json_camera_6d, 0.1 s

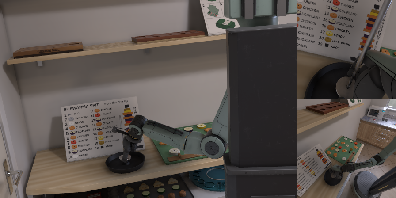R -122 286 1562, -27 92 27, 2 -28 96, 37, tips 20 18 138, 20 94 138, 8 53 79, -13 50 70. Base. Camera 1617, -9 -96 -28
{"arm": {"position": [-0.122, 0.286, 1.562], "rotation": [-0.962, -0.266, -0.059, 0.018, -0.277, 0.961], "gripper": 0.037, "thumb": [0.020, 0.018, 0.138], "index": [0.020, 0.094, 0.138], "middle": [0.008, 0.053, 0.079], "ring": [-0.013, 0.050, 0.070]}, "base": [0.000, 0.000, 0.000]}

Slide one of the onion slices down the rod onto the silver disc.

{"arm": {"position": [-0.122, 0.286, 1.562], "rotation": [-0.962, -0.266, -0.059, 0.018, -0.278, 0.961], "gripper": 0.041, "thumb": [0.018, 0.015, 0.144], "index": [0.019, 0.098, 0.145], "middle": [0.008, 0.052, 0.088], "ring": [-0.013, 0.049, 0.077]}, "base": [0.000, 0.000, 0.000]}
